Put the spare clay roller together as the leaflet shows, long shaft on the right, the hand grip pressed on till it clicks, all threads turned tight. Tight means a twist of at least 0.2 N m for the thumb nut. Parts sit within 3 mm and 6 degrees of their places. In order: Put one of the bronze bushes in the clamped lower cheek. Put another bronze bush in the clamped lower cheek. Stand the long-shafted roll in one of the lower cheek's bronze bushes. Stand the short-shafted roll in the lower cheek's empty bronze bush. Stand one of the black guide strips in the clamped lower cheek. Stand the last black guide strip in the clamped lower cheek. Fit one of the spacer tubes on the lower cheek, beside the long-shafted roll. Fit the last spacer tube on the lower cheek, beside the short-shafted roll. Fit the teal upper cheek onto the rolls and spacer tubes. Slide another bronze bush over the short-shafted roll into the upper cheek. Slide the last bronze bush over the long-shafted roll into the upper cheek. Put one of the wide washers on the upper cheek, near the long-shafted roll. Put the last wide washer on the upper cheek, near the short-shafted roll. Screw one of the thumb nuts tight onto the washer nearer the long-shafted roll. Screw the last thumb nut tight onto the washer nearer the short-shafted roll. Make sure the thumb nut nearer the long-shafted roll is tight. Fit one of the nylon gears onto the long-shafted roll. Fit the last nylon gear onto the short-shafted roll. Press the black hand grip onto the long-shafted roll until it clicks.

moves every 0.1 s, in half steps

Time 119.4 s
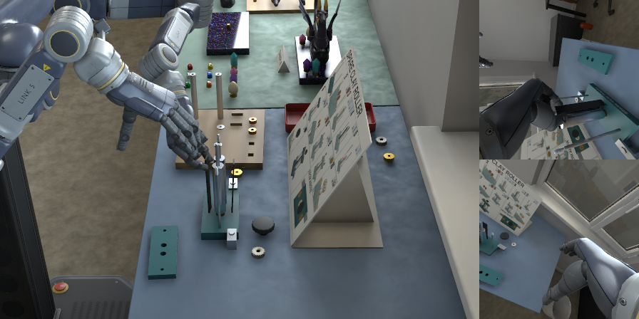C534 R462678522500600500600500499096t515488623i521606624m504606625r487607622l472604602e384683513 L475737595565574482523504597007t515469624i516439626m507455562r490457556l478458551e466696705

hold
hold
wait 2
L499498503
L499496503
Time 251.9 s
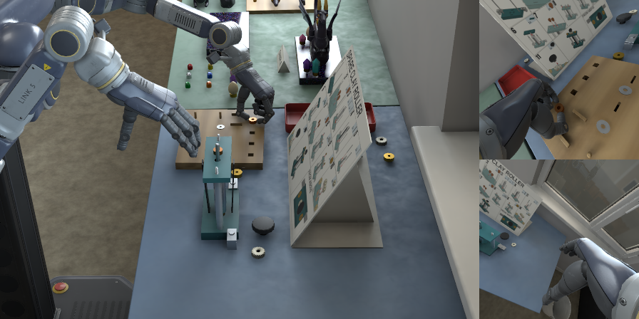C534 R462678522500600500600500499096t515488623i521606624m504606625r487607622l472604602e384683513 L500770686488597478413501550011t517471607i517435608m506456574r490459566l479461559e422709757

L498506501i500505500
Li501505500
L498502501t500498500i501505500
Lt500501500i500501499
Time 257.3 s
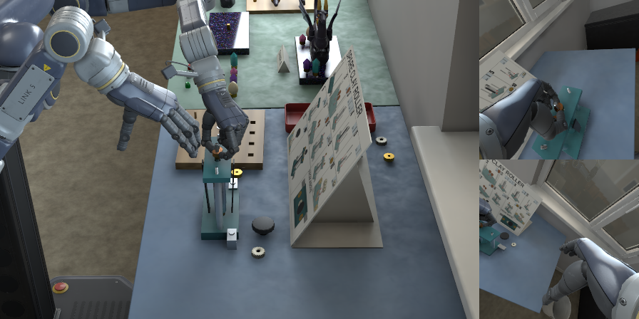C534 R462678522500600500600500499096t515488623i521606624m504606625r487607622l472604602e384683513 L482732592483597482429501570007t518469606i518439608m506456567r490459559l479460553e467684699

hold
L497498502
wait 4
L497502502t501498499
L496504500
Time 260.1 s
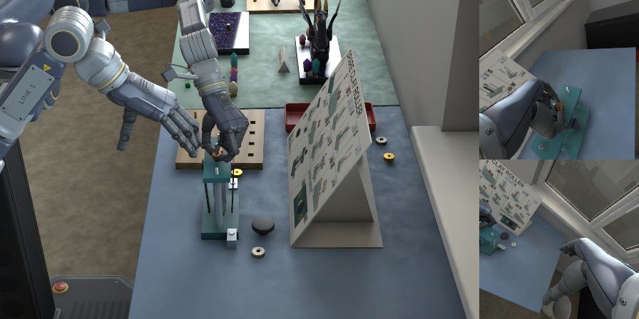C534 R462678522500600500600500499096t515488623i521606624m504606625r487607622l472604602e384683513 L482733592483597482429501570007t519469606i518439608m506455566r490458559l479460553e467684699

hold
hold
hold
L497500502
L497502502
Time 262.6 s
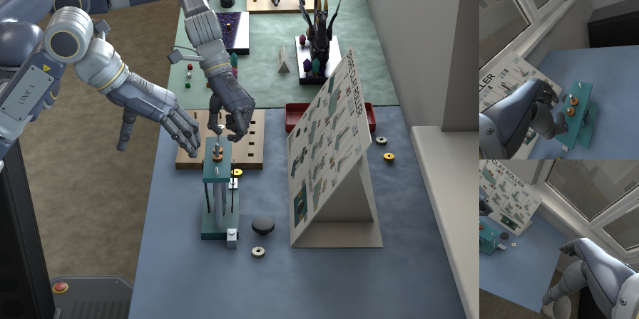C534 R462678522500600500600500499096t515488623i521606624m504606625r487607622l472604602e384683513 L487726602486598484429502570012t517473606i518435606m506457571r490459563l479461558e466681706

L523512591506500494500t500504501i499495502m500500502r500501503l500500502e481500573
L513528593507500493500m500500502r500500502
L504534591506500491500r500500502
L495538588506500491500i500499500
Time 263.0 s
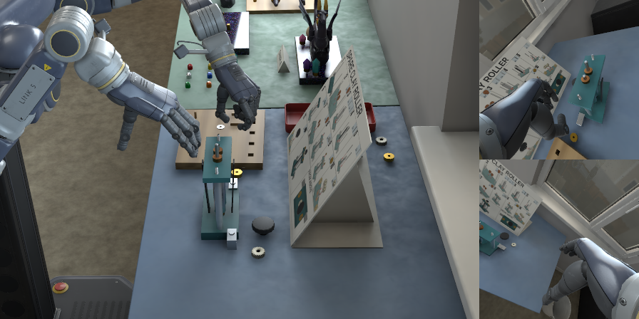C534 R462678522500600500600500499096t515488623i521606624m504606625r487607622l472604602e384683513 L490733623492599488429503570017t517476606i517431608m506457574r490459566l479461560e461682723

L485544587506502491500e466512570
L478546586506500491500
L472544585506500491500
L470542584507500493500e448514567
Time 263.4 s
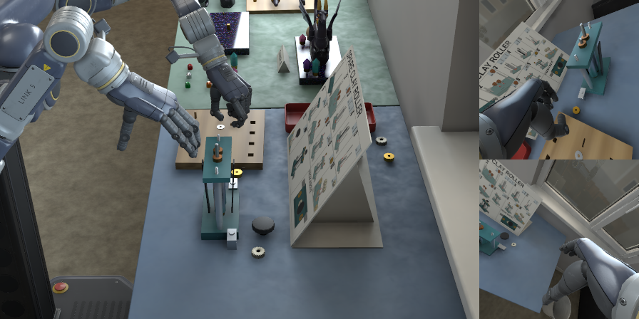C534 R462678522500600500600500499096t515488623i521606624m504606625r487607622l472604602e384683513 L486743641499600493429504570017t517476606i517430608m506457574r490459566l479461560e452686739

L467542584506500494500e441512564
L468546578506500494500e441512557
L473550571506500494500
L481556554
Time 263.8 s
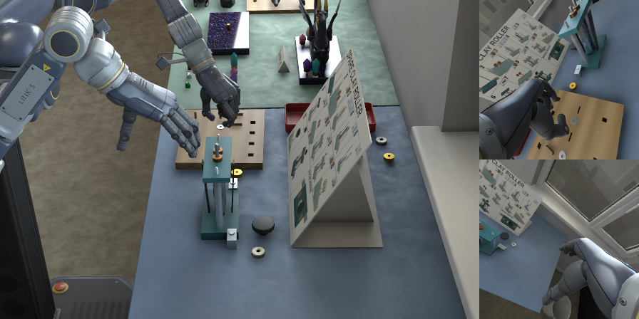C534 R462678522500600500600500499096t515488623i521606624m504606625r487607622l472604602e384683513 L480754658503600497429505570017t517476606i517430608m506457574r490459566l479461560e439689752

L489562532502500499500
L495554515
L499536506
L498518501
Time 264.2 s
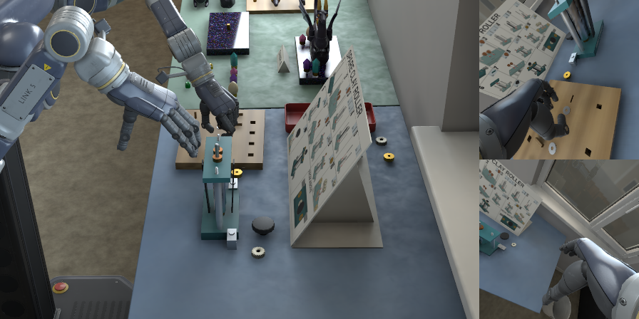C534 R462678522500600500600500499096t515488623i521606624m504606625r487607622l472604602e384683513 L479764661503600498429504571017t517476606i517430608m506457574r490459566l479461560e434697754

L498506501
hold
hold
hold
L498508501
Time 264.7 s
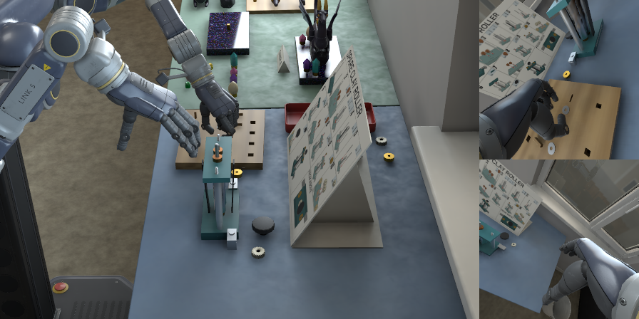C534 R462678522500600500600500499096t515488623i521606624m504606625r487607622l472604602e384683513 L479765661504600498429504571017t517476606i517430608m506457574r490459566l479461560e434698754

L500516500
L501520502
L499522503e501510497
L498518501e501508497
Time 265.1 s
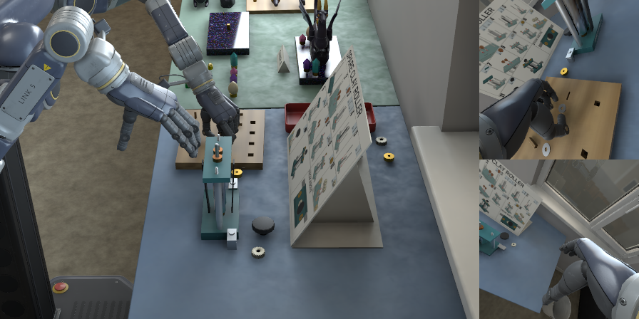C534 R462678522500600500600500499096t515488623i521606624m504606625r487607622l472604602e384683513 L480769661503600498429504570017t517476606i517430608m506457574r490459566l479461560e434700753

L498512501e501506497
L498508501
hold
hold
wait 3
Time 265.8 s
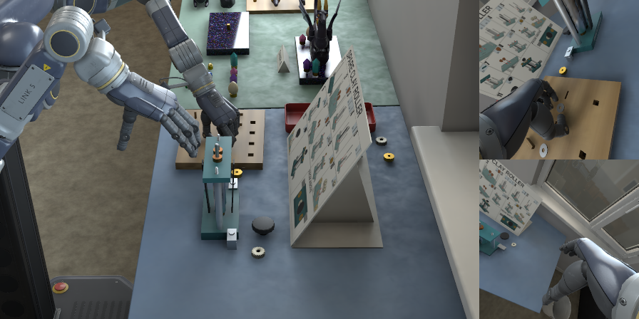C534 R462678522500600500600500499096t515488623i521606624m504606625r487607622l472604602e384683513 L480771661503600498429504571017t517476606i517430608m506457574r490459566l479461560e434701753

Lt501495501i501505500
hold
Lt500496500i500505500
L498500501t500498500i500505500
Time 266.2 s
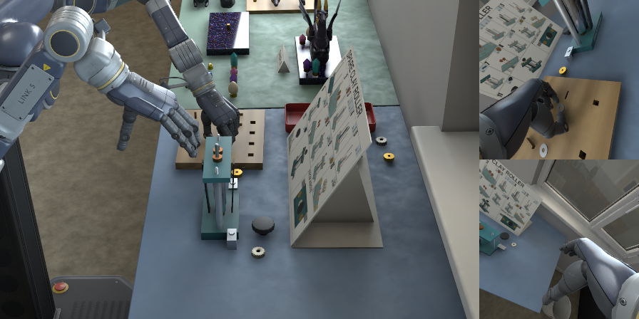C534 R462678522500600500600500499096t515488623i521606624m504606625r487607622l472604602e384683513 L480770661503600498429504571011t517472606i518436608m506457574r490459566l479461560e434701753

Lt500498500i500505500
Lt500498500i501505500
Lt500497500i501505500
Lt500496500i501505500
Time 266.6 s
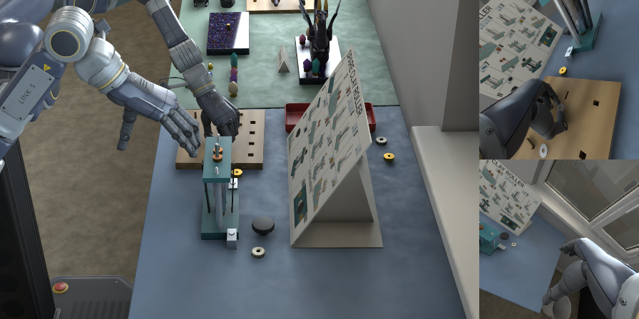C534 R462678522500600500600500499096t515488623i521606624m504606625r487607622l472604602e384683513 L480770661503600498429504571006t517470607i518440609m506457574r490459566l479461560e434701753

Lt500500499i500502499
Lt500497498i500504497m500500498r500500498l500500498
L499502503t501497498m500500497r500500497
Lt501496498i501505498m500500497l501500497
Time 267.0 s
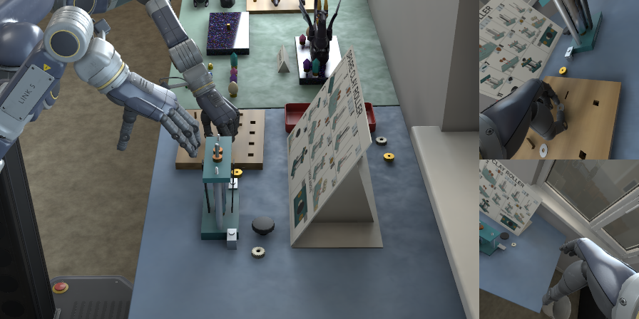C534 R462678522500600500600500499096t515488623i521606624m504606625r487607622l472604602e384683513 L480770661503600498429504571006t518469607i518440608m506457572r490459564l479461558e434701753

Lm500500497r500500497
Lm500500497r500500497l501500497
hold
L498496501t500497498m500500497r500500497l500500498
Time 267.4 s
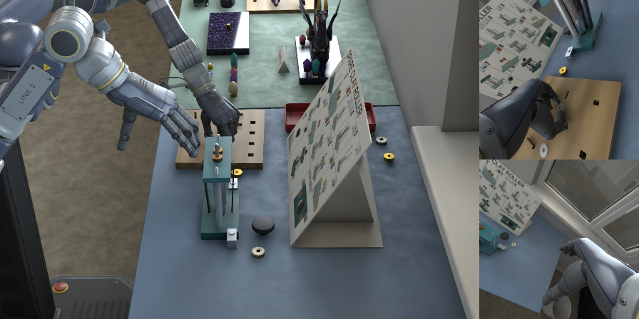C534 R462678522500600500600500499096t515488623i521606624m504606625r487607622l472604602e384683513 L480770661503600498429504570006t518469607i518440609m506457568r490460561l479461555e434701753

L498488501
L498476501i501506497m500500497r500499498l500499498
L497466499
L497448495
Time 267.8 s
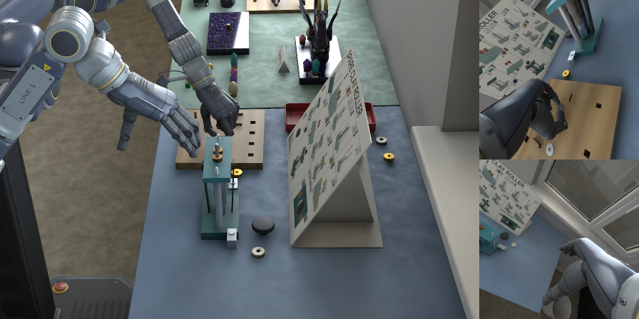C534 R462678522500600500600500499096t515488623i521606624m504606625r487607622l472604602e384683513 L480764660503600498429504570006t518469607i518440609m506457565r491459559l479460553e434698753

L496428486m500499499r499499499l500499499
L492416472e528452488
L487416456e541450475
L482424440e551458461
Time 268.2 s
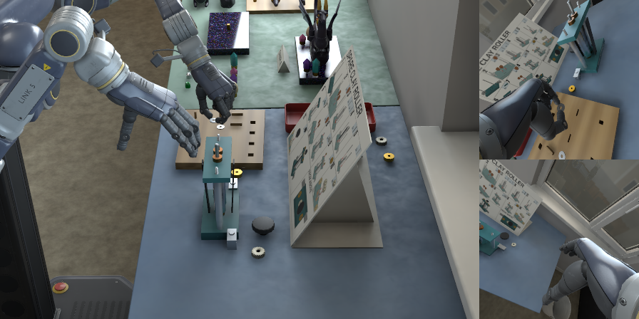C534 R462678522500600500600500499096t515488623i521606624m504606625r487607622l472604602e384683513 L478747653504600498429504570006t518469607i518440609m506456564r490458558l479459552e440688751

L479434428e561468446
L480444421
L478452418
L477458413
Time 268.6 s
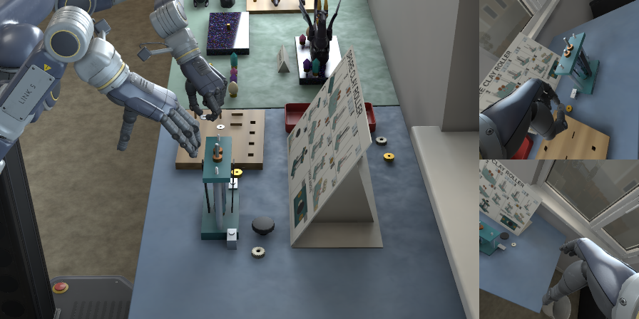C534 R462678522500600500600500499096t515488623i521606624m504606625r487607622l472604602e384683513 L473735635503600498429504570006t518469607i518440609m506456564r490458558l479459552e454683737

L478464410e555476403
L481468408e547472401
L483472407
L487476407
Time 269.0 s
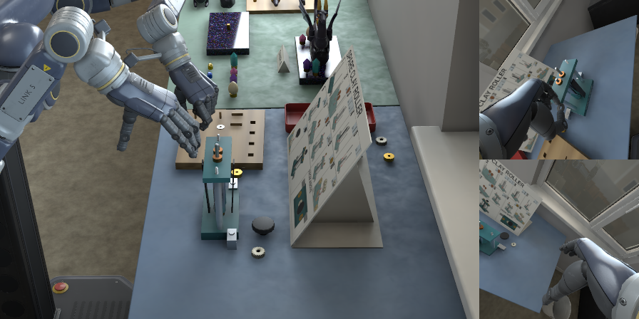C534 R462678522500600500600500499096t515488623i521606624m504606625r487607622l472604602e384683513 L469728614503600498429504570006t518469607i518440609m506456564r490458558l479459552e464678714

L494478405e521488396
L502482405e513488403
L513488407e505496405
L529496414e500504416
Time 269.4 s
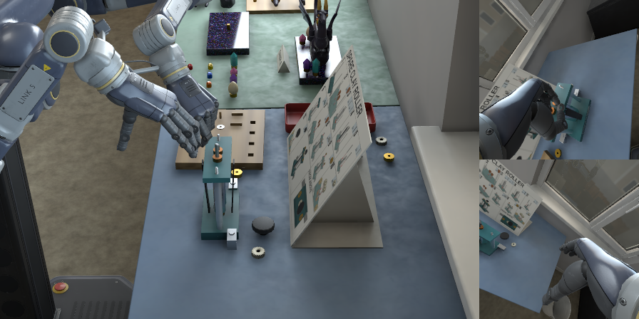C534 R462678522500600500600500499096t515488623i521606624m504606625r487607622l472604602e384683513 L471725592503600498429503570006t518469607i518440609m506456564r490458558l479459552e467676692

L548502421e497508429
L552508440
L547512462
L533514482
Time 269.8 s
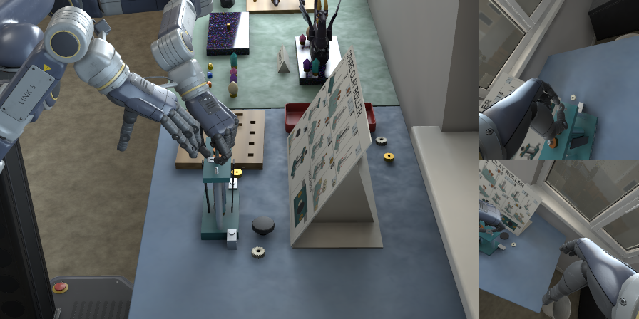C534 R462678522500600500600500499096t515488623i521606624m504606625r487607622l472604602e384683513 L482727580503600498429503570006t518469607i518440609m506456564r490458558l479459552e466678680

L514516496
L501512502
L498504504499500498500
hold
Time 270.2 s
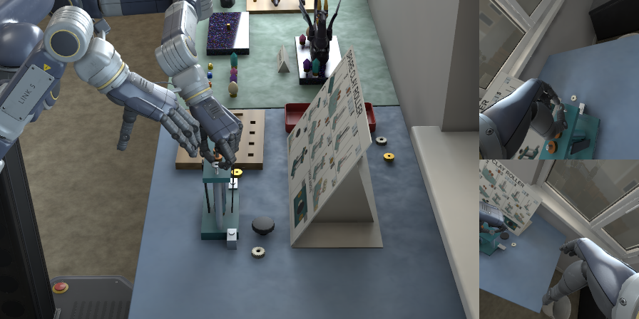C534 R462678522500600500600500499096t515488623i521606624m504606625r487607622l472604602e384683513 L483729580504600498429504570006t518469607i518440609m506456564r490458558l479459552e466680679

hold
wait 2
Lt499497498
hold
hold
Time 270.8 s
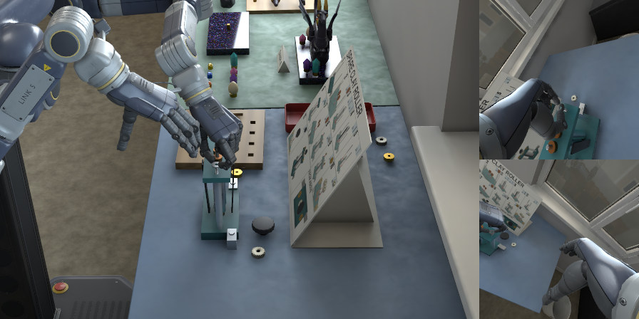C534 R462678522500600500600500499096t515488623i521606624m504606625r487607622l472604602e384683513 L483730580504600498429504570006t517469607i518440609m506456564r490458558l479459552e466680679

L498502501
L499506503
L499506503
L499506503
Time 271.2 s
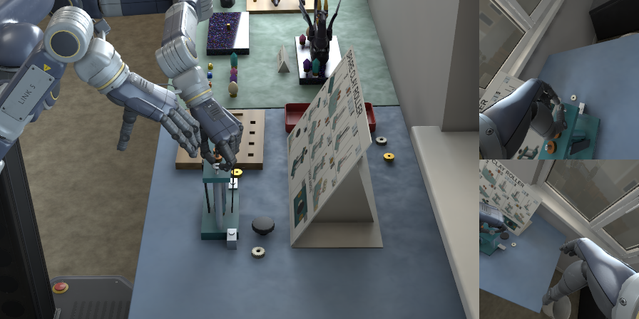C534 R462678522500600500600500499096t515488623i521606624m504606625r487607622l472604602e384683513 L483731580504600498429504570006t517469607i518440609m506456564r490458558l479459552e466681679

L497506502
L497508502
L497510502
L498510501
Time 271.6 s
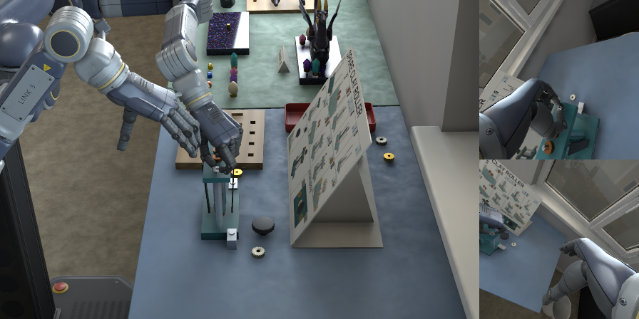C534 R462678522500600500600500499096t515488623i521606624m504606625r487607622l472604602e384683513 L483733580504600498429504570006t517469607i518440609m506456564r490458558l479459552e466682679

L498508501
L499506503
L498504504
hold
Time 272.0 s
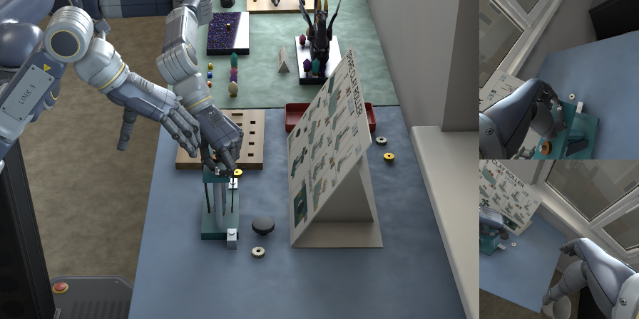C534 R462678522500600500600500499096t515488623i521606624m504606625r487607622l472604602e384683513 L483734580504600498429504570006t517469607i518440609m506456564r490458558l479459552e466683679

hold
L498498501
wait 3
Lt500499499i501503498
Lt501500500i500501500
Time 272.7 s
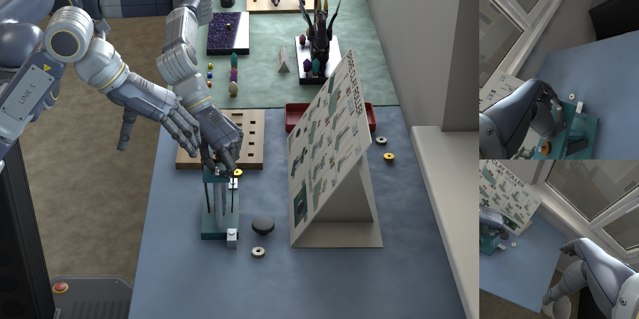C534 R462678522500600500600500499096t515488623i521606624m504606625r487607622l472604602e384683513 L483735580504600498429504570006t517469607i518440609m506456564r490458558l479459552e466683679

Lt500502500i500498500
Lt500503500i500497500
Lt499506501i499493500m500500502r500500501l500500501
Lt500504500i499493500m500501505r500501504l500500503
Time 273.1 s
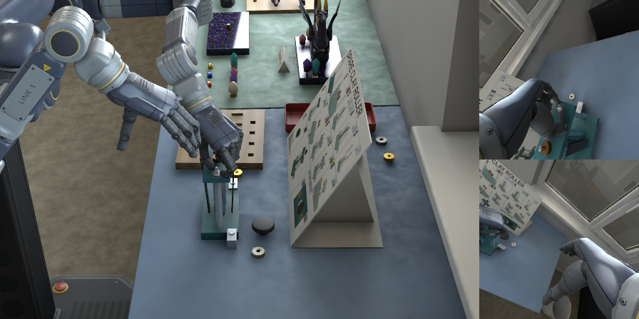C534 R462678522500600500600500499096t515488623i521606624m504606625r487607622l472604602e384683513 L483735580504600498429504570011t517472607i518436609m506456565r490458558l478459552e466683679

Li499496499m500500506r500501504l500501503
Lm500500506r500500504l500500503
Lm500500505r500499503l500500502
Lr500500502
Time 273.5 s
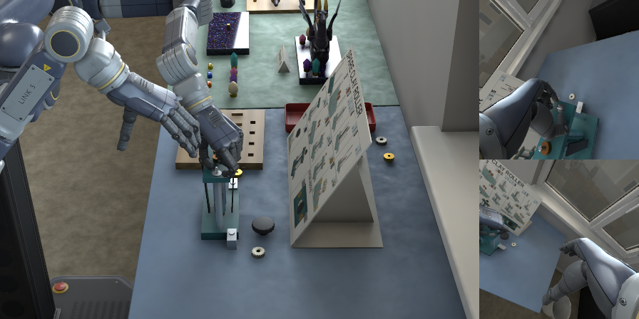C534 R462678522500600500600500499096t515488623i521606624m504606625r487607622l472604602e384683513 L483735580504600498429504570015t517474607i517432608m506456572r490459563l478459556e466683679

Lr500500502l500500502
Lm500500501
Lr500500501
L497492502r500501501l501501501
L497480502e499482498
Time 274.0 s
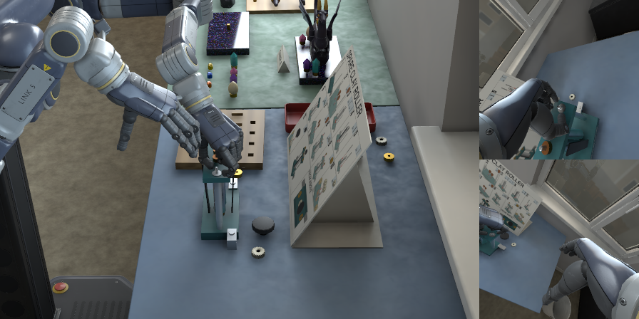C534 R462678522500600500600500499096t515488623i521606624m504606625r487607622l472604602e384683513 L483733580504600498429504570015t517474607i517432608m506457574r490459565l478460559e466683679

L497462507r500501501
L496444517
L492440537t500501500i500499500l500501501
L488454564
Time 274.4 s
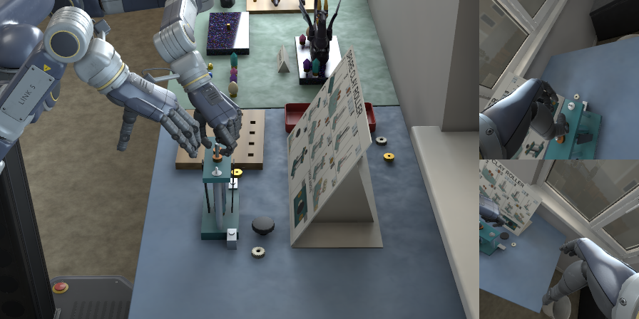C534 R462678522500600500600500499096t515488623i521606624m504606625r487607622l472604602e384683513 L482722585504600498429505570016t517475607i517431608m506457574r490460566l478461560e467677683

L484474585i500499500e503482578
L485496598e499490590
L488514606
L489528605
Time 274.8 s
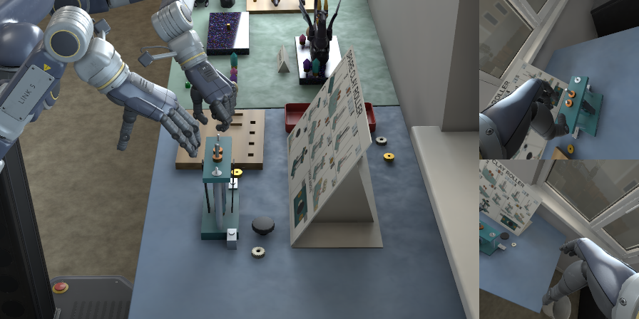C534 R462678522500600500600500499096t515488623i521606624m504606625r487607622l472604602e384683513 L480723607504600497429505570017t517475607i517431608m506457574r490460566l478461560e467676703

L493534603e478522602
L496538601e470520596
L498540600e462526598
L500542599e454530597
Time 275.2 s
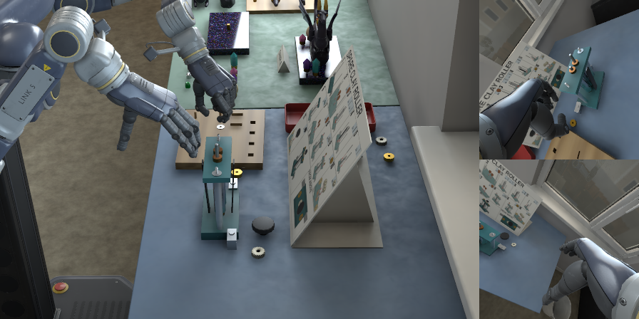C534 R462678522500600500600500499096t515488623i521606624m504606625r487607622l472604602e384683513 L479731629504600497429505570017t517475607i517431608m506457574r490460566l478461560e460681726

L502542599e443524591
L502544599e435522589
L504542598
L505542600
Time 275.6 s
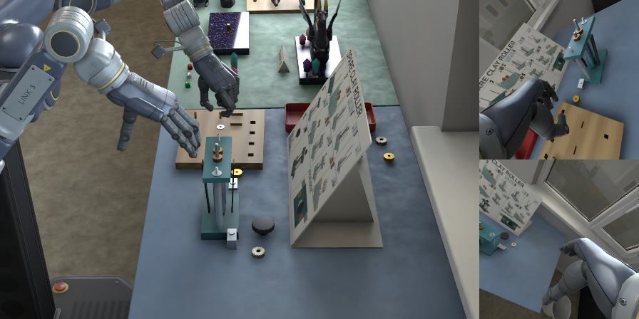C534 R462678522500600500600500499096t515488623i521606624m504606625r487607622l472604602e384683513 L481741651504600497429505570017t517475607i517431608m506457574r490460566l478461560e446687746

L505540600e415514571
L502540599e413508561
L501540598e415504550
L498544593e421504539
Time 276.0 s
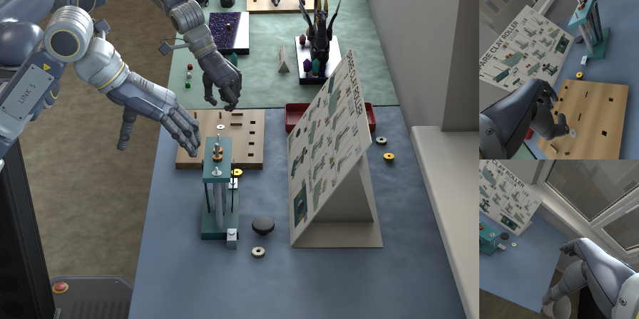C534 R462678522500600500600500499096t515488623i521606624m504606625r487607622l472604602e384683513 L481750672504600497429505570017t517475607i517431608m506457574r490460566l478461560e426689760

L494550574e435512528
L493558549e457524514
L495556526e480528503
L498542508e496524498
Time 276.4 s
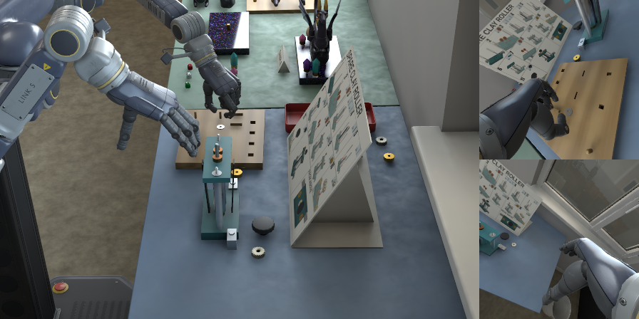C534 R462678522500600500600500499096t515488623i521606624m504606625r487607622l472604602e384683513 L481762682504600497429504571017t517475607i517431608m506457574r490460566l478461560e416694763

L498524501e502516496
L497508499e502506499
Le502500499
hold
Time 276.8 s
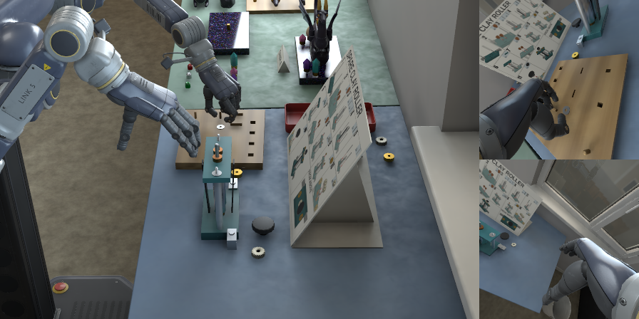C534 R462678522500600500600500499096t515488623i521606624m504606625r487607622l472604602e384683513 L481764681504600498429504571017t517475607i517431608m506457574r490460566l478461560e416696763

hold
hold
L498508501
L498516501
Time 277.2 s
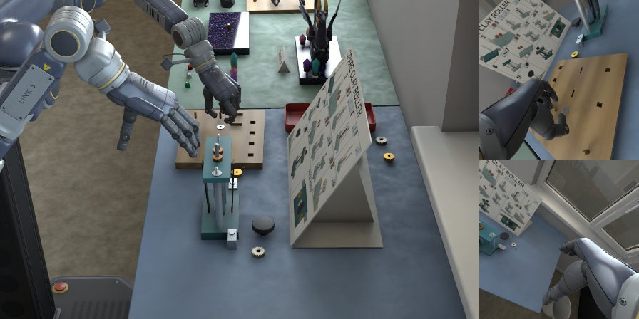C534 R462678522500600500600500499096t515488623i521606624m504606625r487607622l472604602e384683513 L480766681504600498429504571017t517475607i517431608m506457574r490460566l478461560e416696763

L498520501
L498520501
L498518501
L498514501
